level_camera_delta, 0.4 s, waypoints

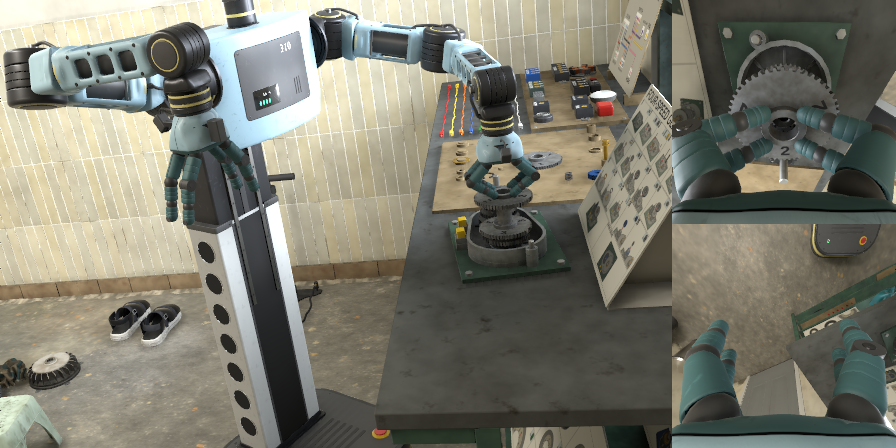R -242 363 1070, 0 100 0, 63 0 77, 112, tips 19 -66 131, 19 66 131, -19 66 131, -19 -66 131. L 236 556 1376, 0 100 0, -100 0 4, 21, tips 19 19 108, 19 -19 108, -19 -19 108, -19 19 108. Base. Camera 677, -6 37 93, 99 16 0

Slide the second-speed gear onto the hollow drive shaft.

R500500500500500500500 L500508500500500500485t500490493i500517487m500516488r500484488 B500500500
